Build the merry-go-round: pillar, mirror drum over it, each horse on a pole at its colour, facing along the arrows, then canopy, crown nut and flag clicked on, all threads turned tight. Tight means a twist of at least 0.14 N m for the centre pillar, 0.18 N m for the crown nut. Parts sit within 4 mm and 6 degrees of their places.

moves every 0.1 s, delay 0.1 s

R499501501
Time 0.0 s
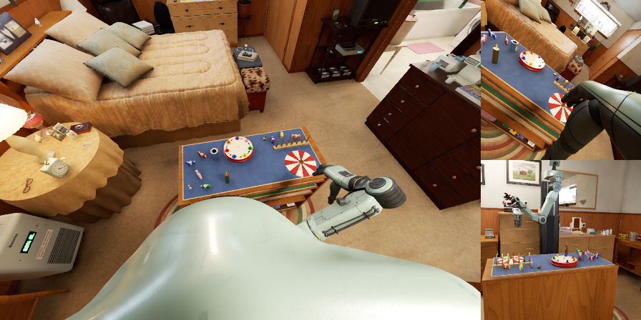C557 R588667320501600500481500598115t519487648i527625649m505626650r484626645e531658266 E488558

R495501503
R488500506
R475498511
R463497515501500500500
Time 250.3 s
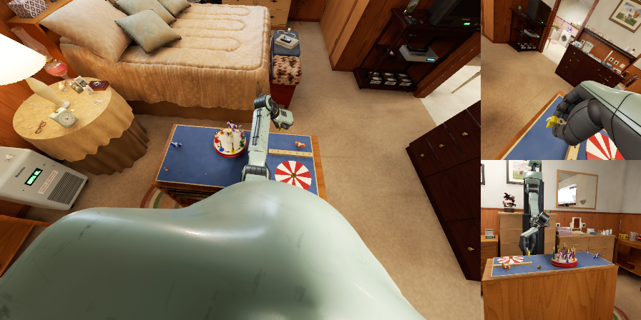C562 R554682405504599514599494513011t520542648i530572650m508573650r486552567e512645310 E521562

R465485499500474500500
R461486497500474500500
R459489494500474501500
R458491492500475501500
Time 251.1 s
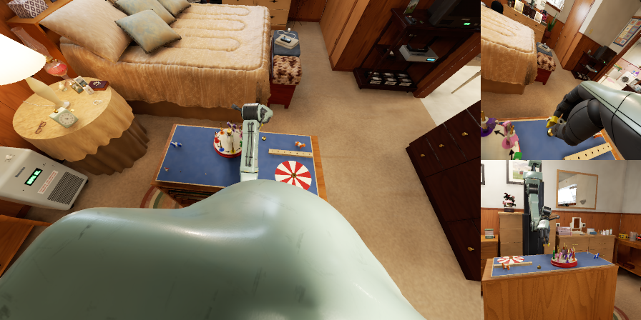C562 R519670398494599514560493580011t520542648i530572650m508573650r486552567e505657292 E521562

R461500481499474501500
R462500479499474501500
R463502477499475501500
R465504476499475501500
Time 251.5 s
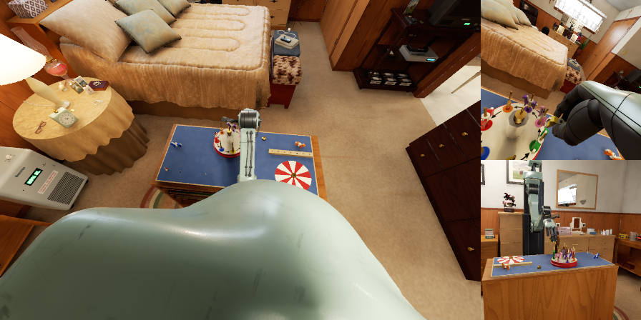C562 R501669389489599510525493597011t520542648i530572650m508573650r486552567e503660283 E521562

R470506477500477501500
R475507480499481501500
R483509486499486501500
R490510492499492501500
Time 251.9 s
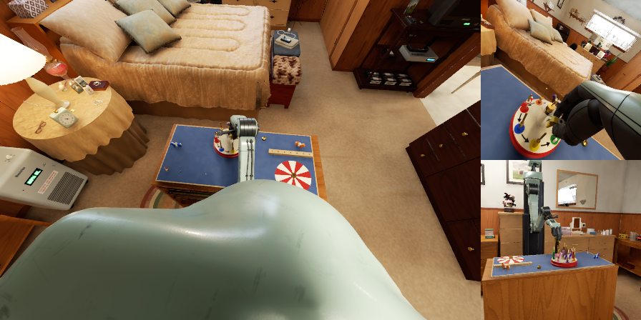C562 R488670379487599506493493600011t520542648i530572650m508573650r486552567e503662276 E521562

R496508497499497501500
R500504501499499501500
hold
hold
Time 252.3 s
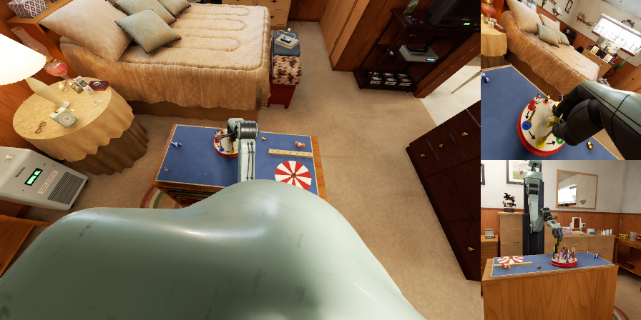C562 R487672377486599505488494599011t520542648i530572650m508573650r486552567e503663274 E521562

hold
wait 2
R500508501500499500500t500508498i499495498
R499515501500497500500
R500516501
